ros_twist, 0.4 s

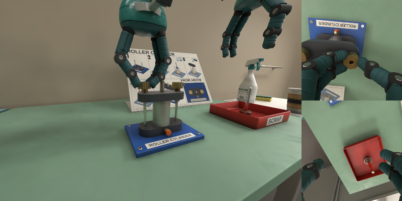R 495 -228 210, 1 1 -100, 100 7 1, 90, tips 0 -54 145, 12 53 147, -12 53 146. L 425 22 131, 0 1 -100, -44 90 1, 14, tips 0 17 145, 12 -14 146, -12 -14 146. Base. Head 1 13. Camera 192 2 141, 97 2 -22, 2 -100 0

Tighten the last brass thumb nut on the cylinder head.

right_twist: {linear: {x: 0.000, y: 0.000, z: 0.000}, angular: {x: 0.00, y: 0.00, z: 0.00}}
right_gripper: {position: 0.090}
right_thumb: {thumb_x: 0.000, thumb_y: 0.000, thumb_z: 0.000}
right_index: {index_x: 0.000, index_y: 0.000, index_z: 0.000}
right_middle: {middle_x: 0.000, middle_y: 0.000, middle_z: 0.000}
left_twist: {linear: {x: 0.002, y: 0.001, z: 0.006}, angular: {x: 0.00, y: 0.00, z: 0.09}}
left_gripper: {position: 0.001}
left_thumb: {thumb_x: 0.000, thumb_y: 0.042, thumb_z: 0.019}
left_index: {index_x: 0.000, index_y: -0.029, index_z: 0.012}
left_middle: {middle_x: 0.000, middle_y: -0.028, middle_z: 0.011}
cmd_vel: {linear: {x: 0.000, y: 0.000}, angular: {z: 0.000}}
head: {pan: 0.00, tilt: 0.00}
